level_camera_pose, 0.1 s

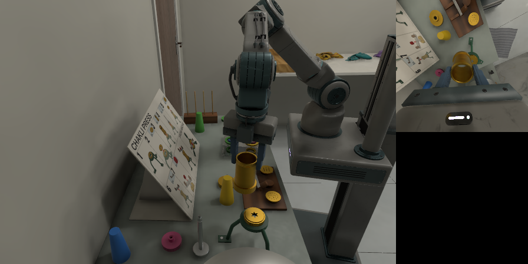R 106 372 499, -1 100 1, 90 1 -44, 51. Base. Camera 607, -2 50 87, 100 4 0
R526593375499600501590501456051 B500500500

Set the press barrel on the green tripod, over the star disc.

R530599366499600500593501464040
